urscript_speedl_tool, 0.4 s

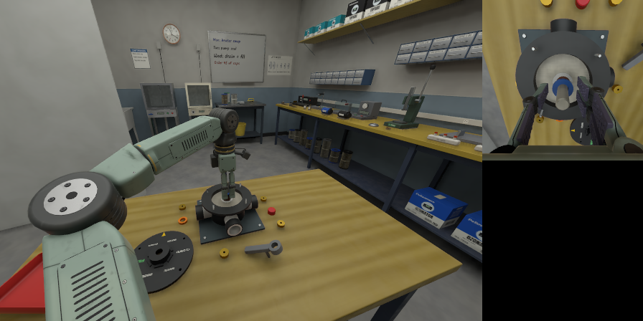R -53 351 505, 0 100 0, 29 0 -96, 50. Base. Camera 468, 0 43 90, 100 0 0

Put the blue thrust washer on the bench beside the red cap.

speedl(in_tool([-0.001, -0.001, 0.001, 0.00, 0.00, 0.00]), a=5)
rq_move(195)
set_base([0.000, 0.000, 0.000])
